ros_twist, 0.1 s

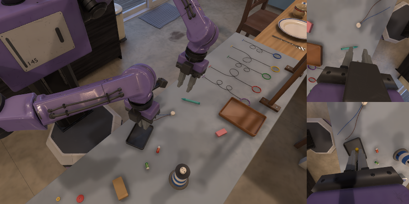R 536 79 833, 3 5 -100, 98 19 3, 9. L 538 294 852, 2 -18 -98, -99 -10 0, 30. Camera 766 -133 1372, -40 44 -80, 72 69 2

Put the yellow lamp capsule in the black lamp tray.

right_twist: {linear: {x: -0.009, y: -0.024, z: -0.072}, angular: {x: -0.74, y: -0.05, z: 0.04}}
right_gripper: {position: 0.006}
left_twist: {linear: {x: 0.001, y: 0.011, z: 0.002}, angular: {x: 0.00, y: 0.00, z: 0.00}}
left_gripper: {position: 0.030}
